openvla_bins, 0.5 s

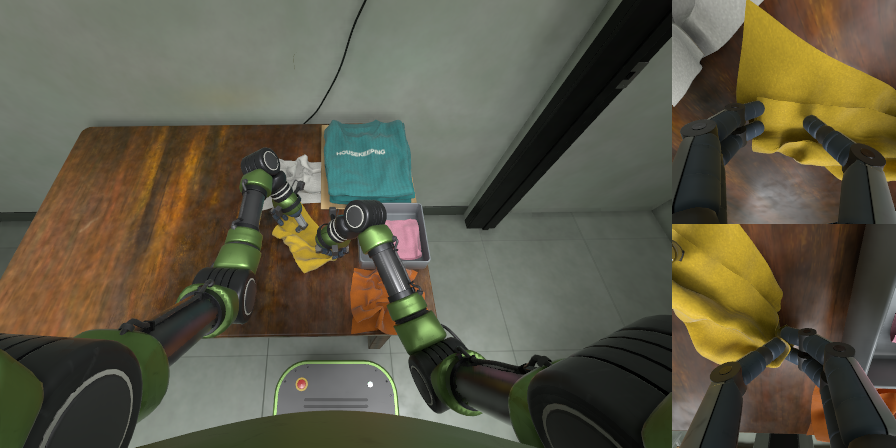R -9 81 887, -2 41 91, 99 -10 7, 0, tips 0 -7 146, 12 5 147, -12 4 148. L -141 0 952, -4 51 86, 83 49 -25, 40, tips 0 29 145, 12 -28 146, -12 -28 146. Base. Head 0 60. Camera 859, 0 -50 -87

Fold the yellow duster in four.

128 128 128 128 128 128 0 128 128 128 128 128 128 128 128 128 130 131 129 131 133 130 81 128 128 128 128 128 128 128 128 128 128 128 128 128 128
